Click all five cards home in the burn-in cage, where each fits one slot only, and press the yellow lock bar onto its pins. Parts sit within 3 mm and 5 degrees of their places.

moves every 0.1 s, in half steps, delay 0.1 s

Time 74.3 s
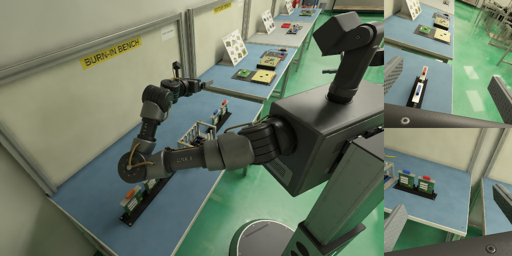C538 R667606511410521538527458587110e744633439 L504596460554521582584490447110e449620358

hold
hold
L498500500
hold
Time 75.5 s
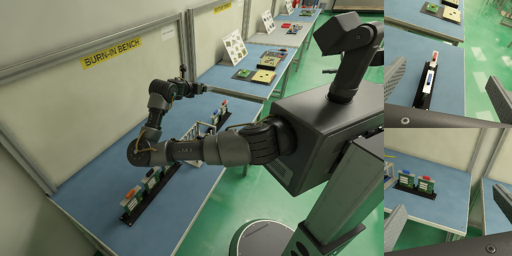C538 R667606511410521538527458587110e744633439 L506613476551539577585492447100e451622375

L512588579479500519497
L510586581479500519500
L510586581479500519497
L510588581479500519500e540486582
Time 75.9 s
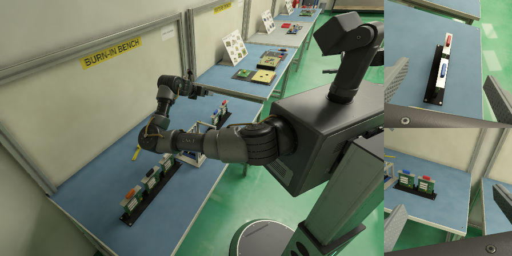C538 R667606510410521538527458587110e744633439 L508631492546556569585495448094e457623394

L510588579479498519497
L510582577481498519500
L509576569483500517500
L507560556485500513500
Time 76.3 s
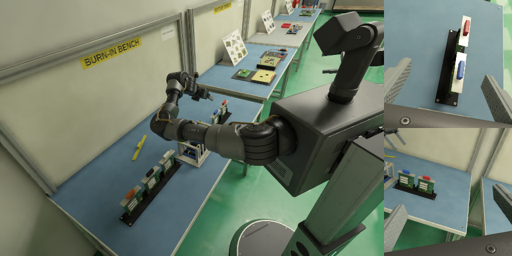C538 R667606510410521538527458587110e744633439 L510648508538570560585498448091e466620410

L502542538490498509500
L501520520
hold
hold
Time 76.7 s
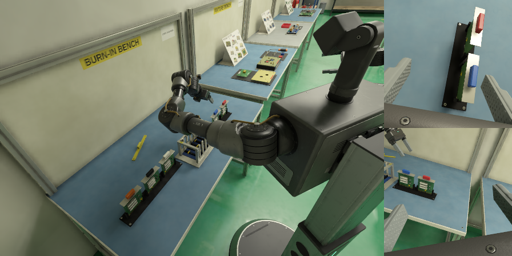C538 R667606511410521538527458587110e744633439 L511656515534576555585500448091e473618420

hold
hold
L518514499500500502484
L538530494500502502460
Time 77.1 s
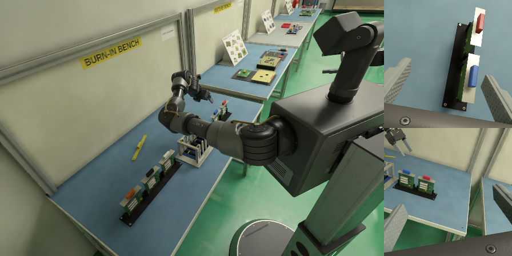C538 R667606511410521538527458587110e744633439 L511656515534576556586500448091e473618420

L561548489500502502460
L571560487502502502460
L563568491502502502467
L542568492500500500475
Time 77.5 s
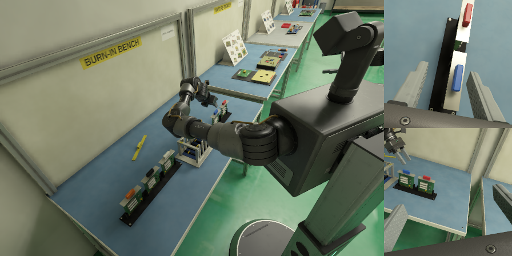C538 R667606510410521538527458587110e744633439 L524666513533576556585502447051e476625421

L518558497500500500500
L506546498
L500526500
L500510498
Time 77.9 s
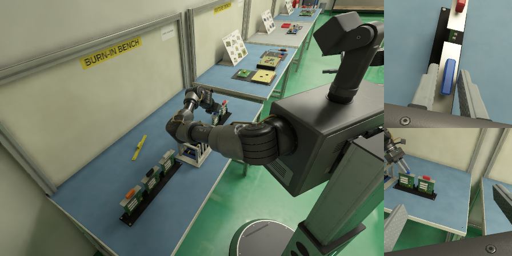C538 R667606511410521538527458587110e744633439 L527677513533576555585502447026e479633420

hold
L500500500500500500474
hold
hold
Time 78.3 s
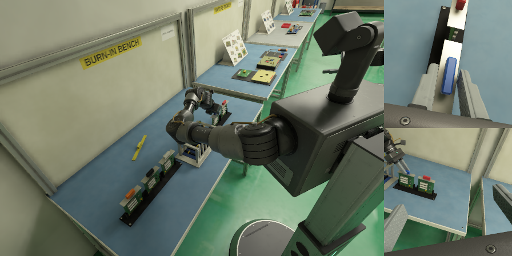C538 R667606510410521538527458587110e744633439 L527677513533576556585502447026e479634419

hold
hold
hold
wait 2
L500476500
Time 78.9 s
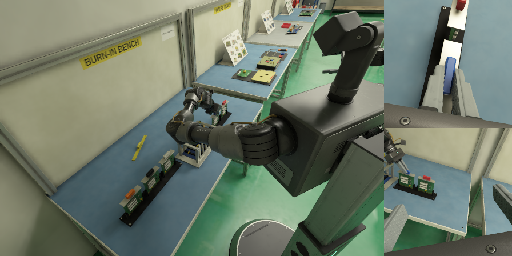C538 R667606510410521538527458587110e744633439 L527677513533576556585502447012e479634419

L500448500
L500416500
L500396498
L498382496500498500500e487418517
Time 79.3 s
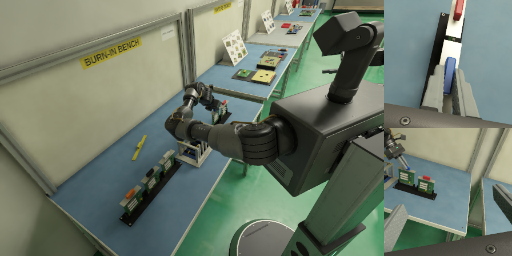C538 R667606511410521538527458587110e744633439 L527669513533576555585502447012e478629421

L492386492500492500500e478396509
L481404477500480500500e465398488
L470428460500470500500e459416472
L465460448500464498500e462440464
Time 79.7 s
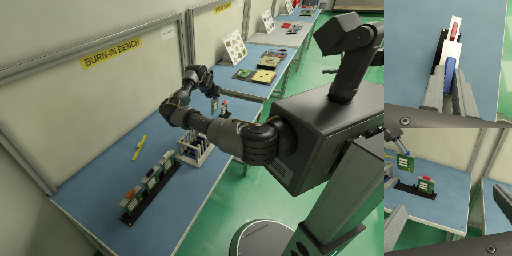C538 R667606511410521538527458587110e744633439 L526646511529576558588502453012e473610422

L463484446500460498500e464448464
L461498446500458500500e472444467
L463502448498460500500e481442475
L465500448498460500500e487436477
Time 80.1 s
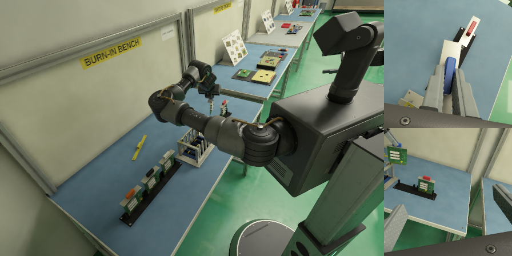C538 R667606510410521538527458587110e744633439 L518641500513576564598502478012e466598415

L463500444500460500500e493432480
L461498444500458500500e501428486
L461498444500458498500e508424490
L463500444498458498500e518422497
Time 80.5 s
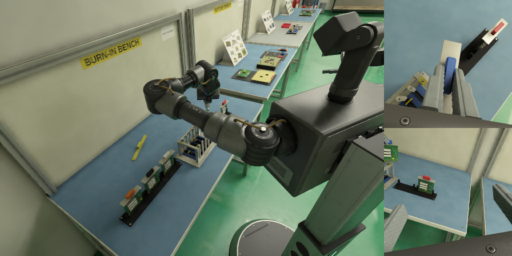C538 R667606511410521538527458587110e744633439 L511641489495576565600501507012e464585410

L463500444498460500500e526418499
L463500444498460500500e536420504
L465498444500458500500e540418506
L463498442500458500500e548420508
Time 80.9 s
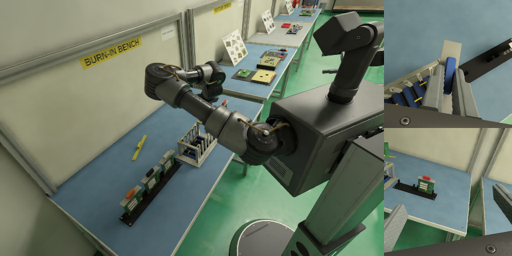C538 R667606511410521538527458587110e744633439 L503642477477576561594501534012e469569410

L463500442498460500500e552422507
L465500442498458500500e558426509
L465500440498458500500e564428509
L465500440498458500500e558440507
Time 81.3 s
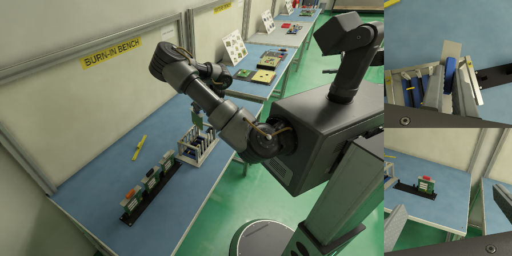C538 R667606510410521538527458587110e744633439 L496641465461576552580500560012e478554411

L465502440498460500500e546458508
L469518446498462500500e543476518
L474534455500468500500e538494532
L485544473500480500500e524516537
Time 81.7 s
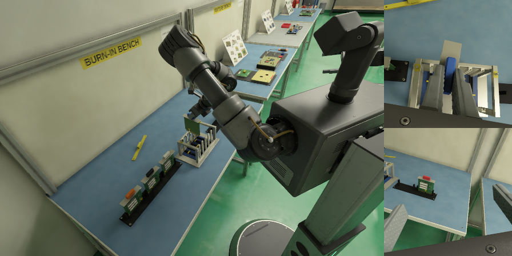C538 R667606510410521538527458587110e744633439 L489643453448576539560500580012e488544413

L495544490e510528535
L500528498
L500510498
L500500498
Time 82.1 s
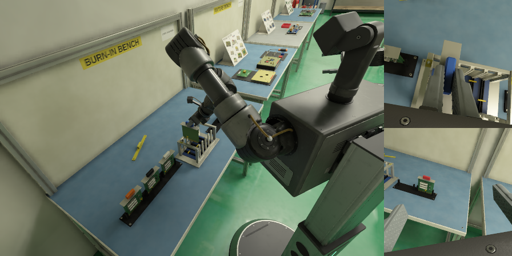C538 R667606511410521538527458587110e744633439 L487651450445576534553500585012e492549419

hold
hold
L500510502
L500520502
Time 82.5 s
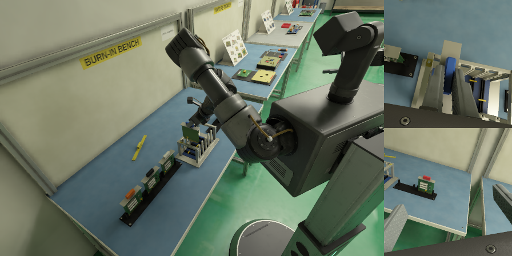C538 R667606510410521538527458587110e744633439 L487651450445576534553500585012e491549419

L500526502
L500528500
L500538500
L500550500
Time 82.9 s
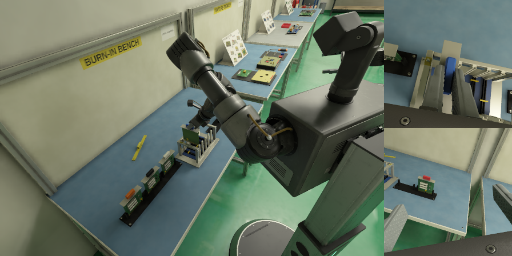C538 R667606511410521538527458587110e744633439 L487656450445576534553500585012e491553423

L500562500
L500566500
L500560500
L500550500
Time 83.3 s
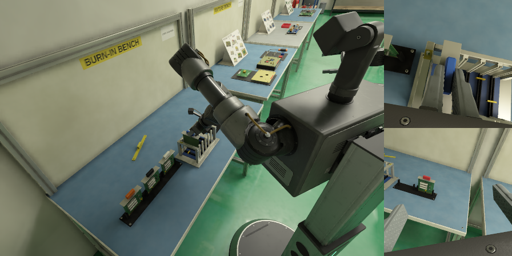C538 R667606511410521538527458587110e744633439 L487667450445576534553500585012e491564429

L500536498e507532516
L500526498
L500522498
L500524500
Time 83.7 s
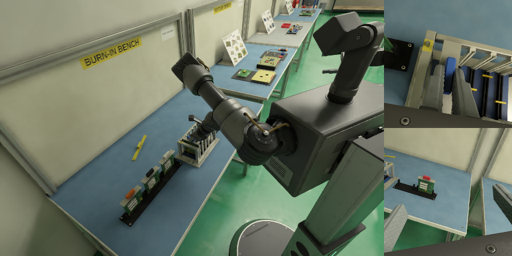C538 R667606510410521538527458587110e744633439 L487675450445576535553500585012e492572433

L500522500
L500514500
L500506500
L500496500
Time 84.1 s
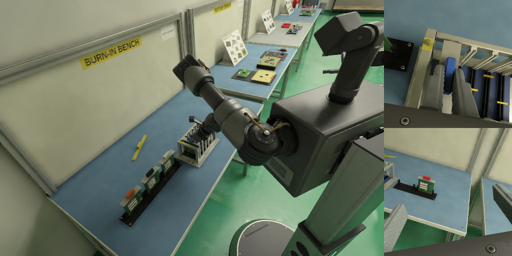C538 R667606510410521538527458587110e744633439 L487677450444575535553500585012e493574434

hold
L502494498
hold
hold
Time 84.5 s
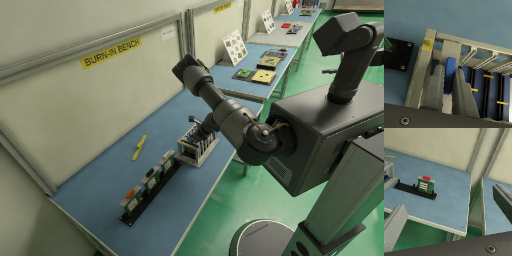C538 R667606511410521538527458587110e744633439 L487677450445576534553500585012e493573434

L502496498500500500510
L502496498500500500509
hold
L502496498
L500496500
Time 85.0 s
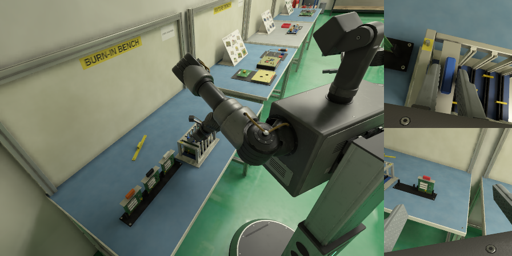C538 R667606510410521538527458587110e744633439 L487676450445576535553500585021e493573434

L500476500
L500452502500500498503
L507432516500508500500
L514426533500516500509
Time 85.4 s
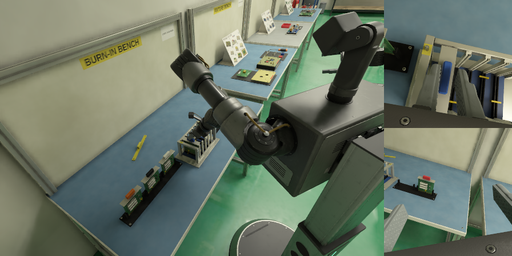C538 R667606511410521538527458587110e744633439 L487670451445576535553500585023e492568431

L525450557500528500500
L532478578500536500507e479488479
L538500586500540500500e471516489
L540504590502542500506e455538486
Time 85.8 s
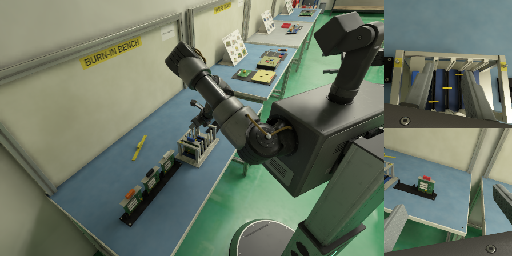C538 R667606510410521538527458587110e744633439 L492661463453576545570500572037e489560425

L540504586502542500500e443552481
L538502584502542500507e445560481
L538500582502542500500e457550484
L540502584502542498506
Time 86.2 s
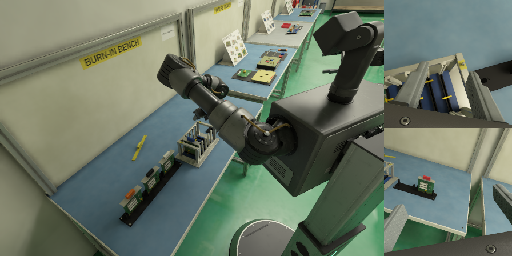C538 R667606510410521538527458587110e744633439 L500661481468576557587500549050e480569422

L542502586502542498500
L542502584502542500507
L540500582502542500500
L540502582502542498506
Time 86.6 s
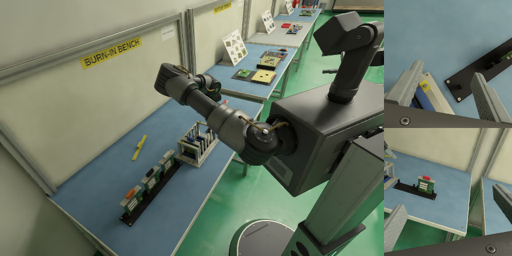C538 R667606511410521538527458587110e744633439 L508661498485576564598500522063e476576421

L542502582502542498500
L542504582502542500507
L542502582502542500500e529516529
L542504580502542498506
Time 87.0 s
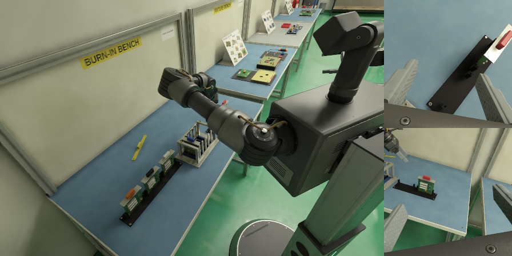C538 R667606510410521538527458587110e744633439 L516662515504575566600500493076e477581424

L542502580502542498500
L542504578500542500506
L540502576500540500500
L537504570500536500500
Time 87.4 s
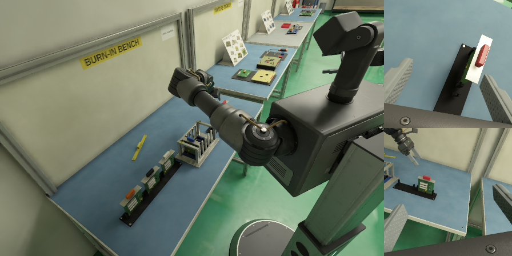C538 R667606510410521538527458587110e744633439 L524662531524575562593500464088e486585432

L529502554502528500500
L522502535502520500500
L509500516502510500500
L502500506500504500503
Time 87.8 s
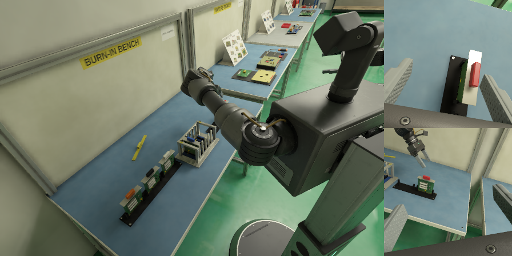C538 R667606511410521538527458587110e744633439 L530662542535575557585500447088e498591440

hold
L500500500
hold
hold
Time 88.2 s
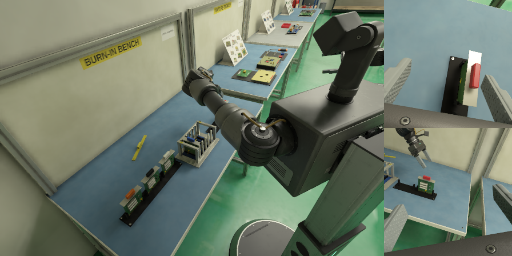C538 R667606511410521538527458587110e744633439 L530662542535575556585500447091e499591441

hold
L516506497502500500483
L534516492502500500460
L559526489502500500460
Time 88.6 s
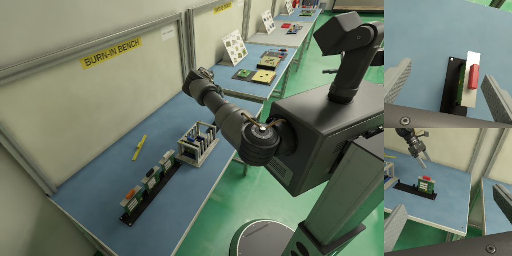C538 R667606510410521538527458587110e744633439 L532663542535575557585501447089e499591441

L569534487500500500460
L557544489500500500462
L532552492500500500473
L512548497
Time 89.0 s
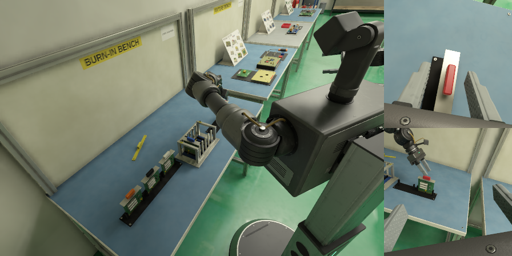C538 R667606511410521538527458587110e744633439 L543671540535574557585501447038e502595443

L502540498
L500522500
hold
hold
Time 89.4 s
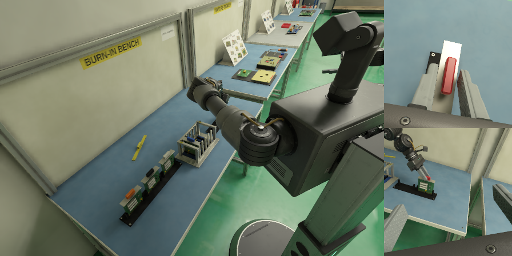C538 R667606511410521538527458587110e744633439 L544677540535574557585501447027e503600444

L500500498500500500474
hold
hold
hold
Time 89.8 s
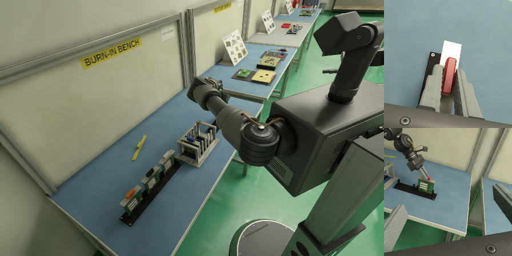C538 R667606511410521538527458587110e744633439 L544677539535574557585501447012e503600444

hold
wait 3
L500476500
L500448500
L500414500
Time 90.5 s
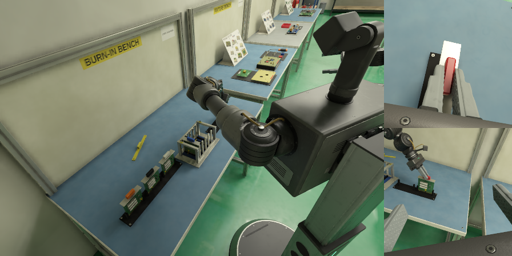C538 R667606511410521538527458587110e744633439 L544675540535574557585501447012e503600443

L498396498
L496382496502496500500
L493386488500492500500e487416479
L479406471500482500500e474418469
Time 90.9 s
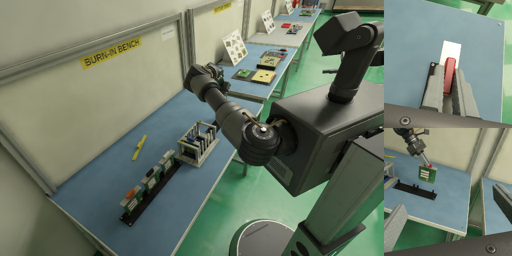C538 R667606511410521538527458587110e744633439 L544654539534574558586501448012e501586441

L466428454500470500500e460430460
L459462440500464500500
L455484436500460500500
L453500436500460498500
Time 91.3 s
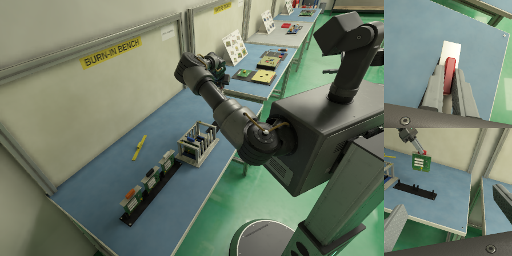C538 R667606510410521538527458587110e744633439 L537641529521574564595501468012e494572434

L455500438500460498500
L455502436498460500500
L455500436498458500500
L455502434498458500500e499472486
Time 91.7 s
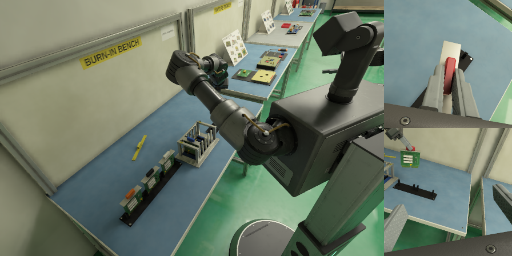C538 R667606511410521538527458587110e744633439 L528641516503574567600501496012e487568427

L455502434500458500500e505470488
L453502434500458502500e506470490
L453500434498460500500e512472495
L455500434498460500500
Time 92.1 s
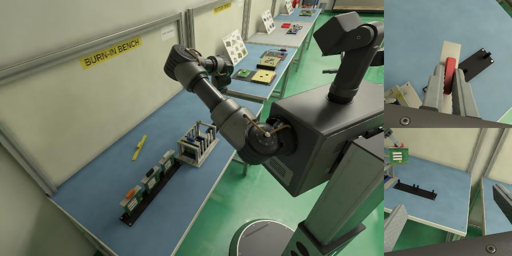C538 R667606511410521538527458587110e744633439 L519641502483574566597500525012e486562424

L455502432498458500500
L455502432500458500500
L455500432500458500500e534464500
L455502430498458502500e544454500
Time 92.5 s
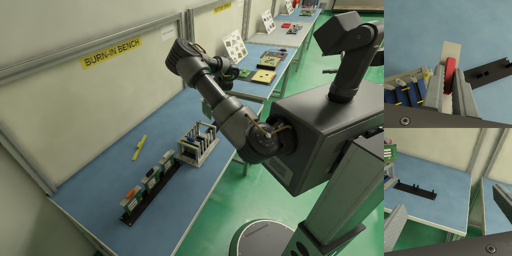C538 R667606511410521538527458587110e744633439 L510641488466574559586499551012e489557423

L455502430498458502500e550450498
L456500428498458500500e544456496
L455504430498458500500e534470500
L461518436498462500500e530488509
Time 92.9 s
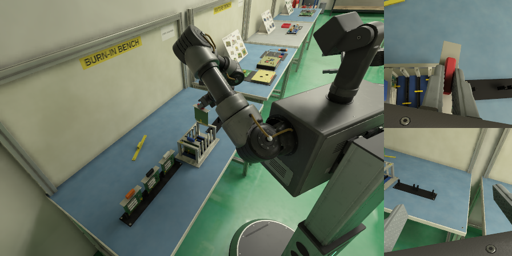C538 R667606511410521538527458587110e744633439 L501641474451574546568499573012e497548423

L467536446498468500500e535498518
L480544467498480500500e531512526
L493544486e517524527
L500528496
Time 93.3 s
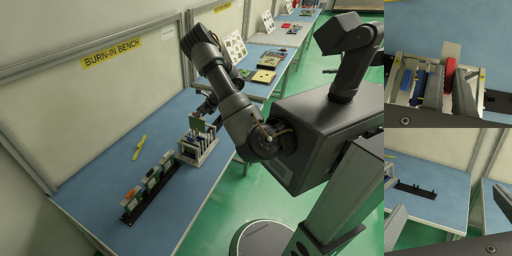C538 R667606511410521538527458587110e744633439 L496648465444574536554500584012e503547426

L500512498500500500500
hold
hold
L500498500
